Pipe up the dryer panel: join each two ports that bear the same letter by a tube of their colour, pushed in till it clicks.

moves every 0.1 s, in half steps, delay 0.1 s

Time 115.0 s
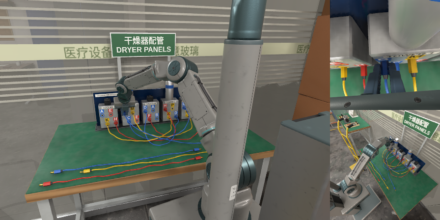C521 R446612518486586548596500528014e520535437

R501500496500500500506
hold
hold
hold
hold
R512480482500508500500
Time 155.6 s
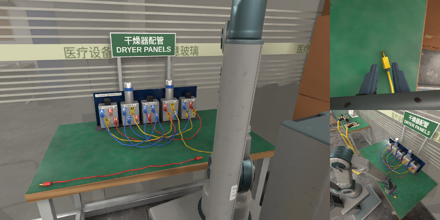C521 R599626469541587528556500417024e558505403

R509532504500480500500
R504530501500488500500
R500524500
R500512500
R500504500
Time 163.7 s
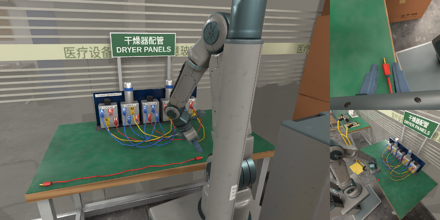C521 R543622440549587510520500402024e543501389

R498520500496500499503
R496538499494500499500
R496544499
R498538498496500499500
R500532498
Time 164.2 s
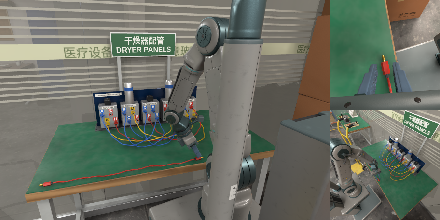C521 R543630440550586507520497402027e540503396

R500526502
hold
hold
R500500500
hold
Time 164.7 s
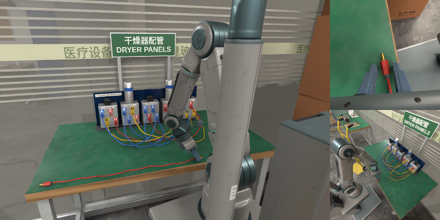C521 R543634440550587506520496402027e538506402

R500500500500500500473
hold
hold
hold
R498496500500498500500
R493472507502488500500
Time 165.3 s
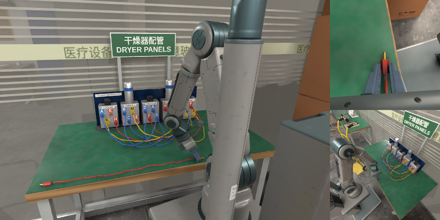C521 R543634440550587506520496402014e538506402

R483448517504476501500
R458438539506462503500
R436438561506452503500
R421440575506448503500
R414444582506444503500
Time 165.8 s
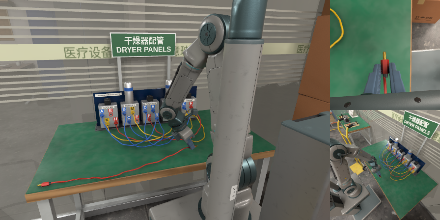C521 R534621448544587522545500411014e541502391

R409452585506442503500
R407460586505444505500
R404474588505444507500
R404486588505442507500e492514545
R402496590505442507500e493520558
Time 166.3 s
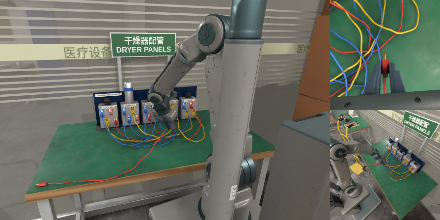C521 R509609471523587544584505446014e539503393

R402500592504444509500e492524568
R400502591502444509500
R402506588502444509500
R412526581501444508500
R425546576501448508500
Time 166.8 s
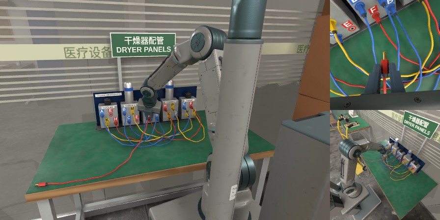C521 R482609495491586550599512497014e537510412

R444560569501464506500
R460562560499478504500
R470556551500488502500
R479546545500494502500
R487526524
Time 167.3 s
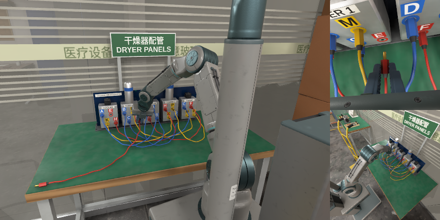C521 R467623513473586544595516527014e537527435

hold
hold
hold
R502502502
R499500508502496500500e512508510
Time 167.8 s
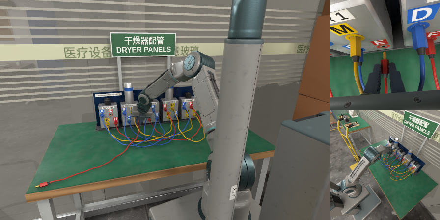C521 R465627516472586543595517528014e535530438

R497498514502492500500e517512515
R499498516
R497500514
R495500517
R494500523
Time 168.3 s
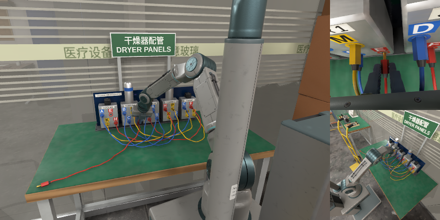C521 R464626519470585543593517531014e538533441

R493500525
R494500523
R493500527
R493502527
R494500523506500503500
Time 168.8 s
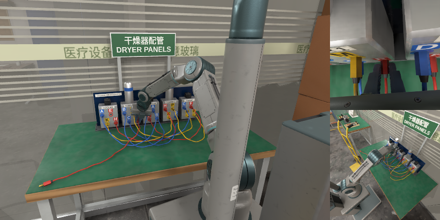C521 R463626522471586541594517531014e537536444

R494502521
R496502511
R499502504
R500502502
hold
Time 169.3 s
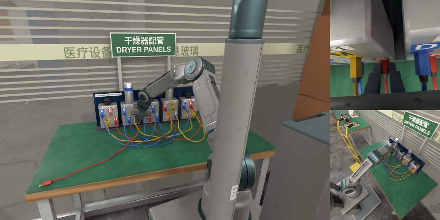C521 R463626522470585543593517531014e537535443

hold
R501502504502500500510
R501502504502500500504
R500500502500500500500
hold
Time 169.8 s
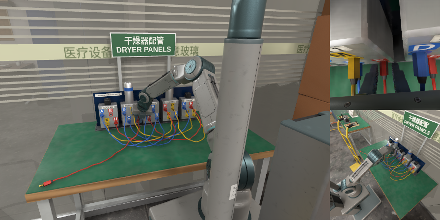C521 R464626523470585543593517531018e537535444

hold
hold
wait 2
R498500498
hold
hold
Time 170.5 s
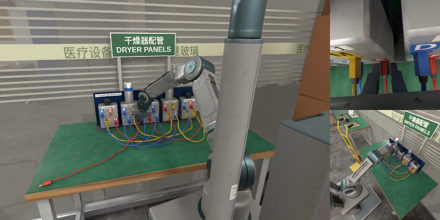C521 R463626523470585543593517531018e537535443

hold
R506488477500500500503
R511472451500498500500
R512446433500490498500
R508432424500482498500
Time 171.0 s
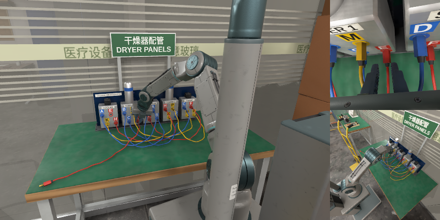C521 R465622516469585543593517533021e538530440

R484434412501468496500e545458457
R455446402503458496503e536474472
R440476397503454496500
R433498392501456496500
R429510389501458496500
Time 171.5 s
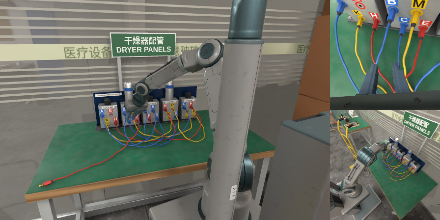C521 R456609490459585533577513562024e547520429

R427510389503458496500
R429510389505458497500
R431512388503458496500e475508505
R431512388503458496500e472514511
R431510392504458499500
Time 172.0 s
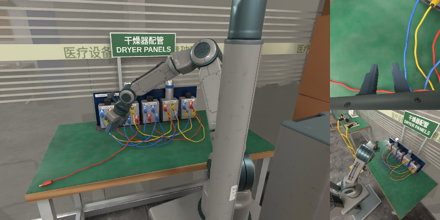C521 R435613456452586516544508590024e539520429

R431510390504458499500
R431510388502458498500
R433510390502458498500
R433512390504458501500
R433510390504460501500e439532509
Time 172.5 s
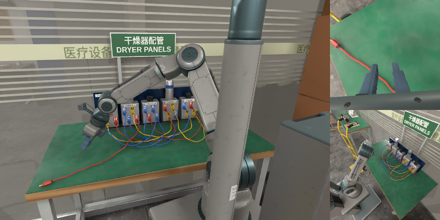C521 R418615429450587501509504599024e528524430

R434510394504462501500e435536508
R444510408504466501500e440534503
R455506423504470501500
R467504445502478500500
R476502463502486500500
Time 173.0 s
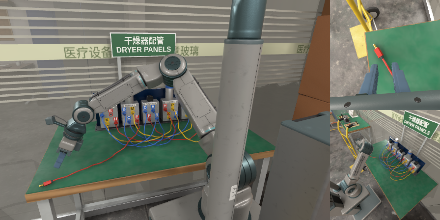C521 R403618404451587488477501597024e512533431

R489502482
R497500495500498502500
hold
hold
hold
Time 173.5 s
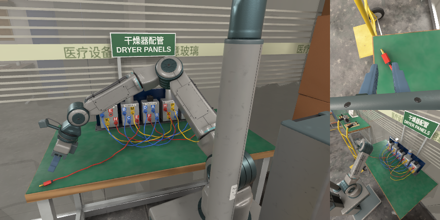C521 R401618400452586486473500596024e508535430

hold
hold
R502498500
hold
R502500500
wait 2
R494510499500490500500
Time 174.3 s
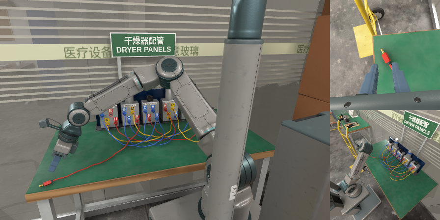C521 R401618401452586486473500596024e509535430

R486524497500476498500
R480538498500464498500
R478544496500458500500
R480544496500460500500
R482542497500466500500
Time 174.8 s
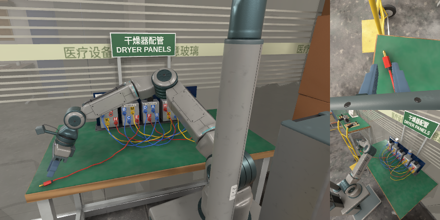C521 R397626400458587473447500585024e502553440

R490536498500480500500
R496530499
R500518498502498500500
hold
hold
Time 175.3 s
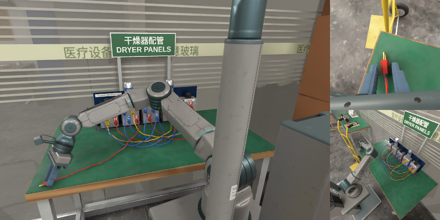C521 R395634399462587468436500577024e499560441

hold
R500500502500502500477
hold
hold
hold
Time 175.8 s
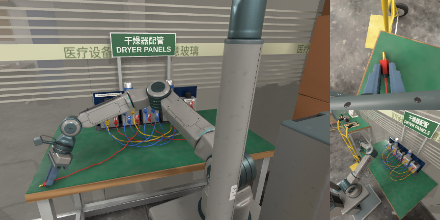C521 R395634399462587469437500577014e499559441

R501488504500506500500e508496503
R504466511500518500500
R513452531500532500500
R522454557500542500500
R531464583498550500500
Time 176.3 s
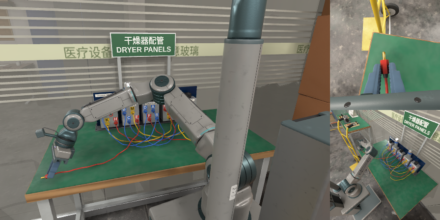C521 R397626406456587478455500589014e505549439

R535472594498554500500
R539476599500556500500
R538476601502556500500
R538476601502556500500e532448469
R538476601500556500500
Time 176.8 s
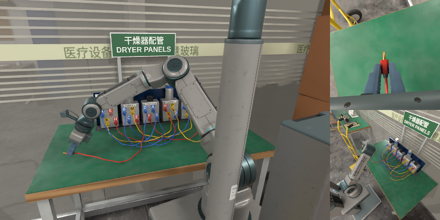C521 R407619433450587503506500600014e517532433

R538478603500556500500
R538476601500556500500
R541476599500556500500
R541478599500556500500
R540480601500556500500
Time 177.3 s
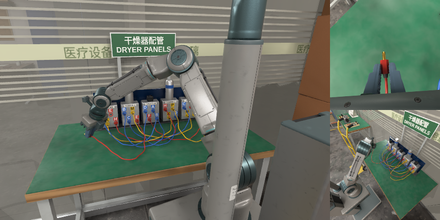C521 R417614458457587525552501586014e520525427

R540484601500556500500e489500494
R540488601502556498500e486508501
R540492603502556498500
R534498604500550500500
R524504600500542500500
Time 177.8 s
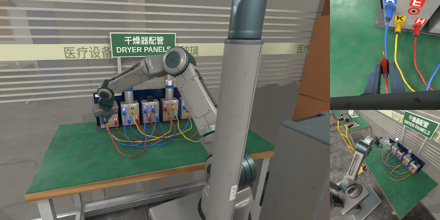C521 R428610489478587544590500544014e515528427

R514508590502530500500
R502512576502518500500
R499510551502510500500
R500506522
hold
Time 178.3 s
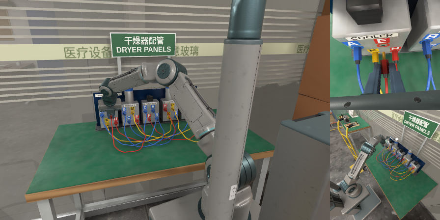C521 R430613506486587548596500528014e510537433

R500498500500500500500
hold
hold
R499498506
R496498511498502500500
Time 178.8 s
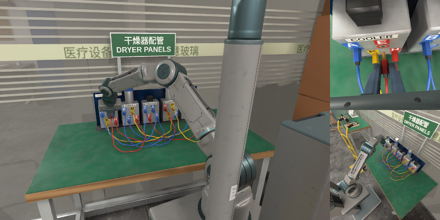C521 R430612506486587548596500528014e510537433

R495500513
R495500515
R495500517
R494500519
R494500523
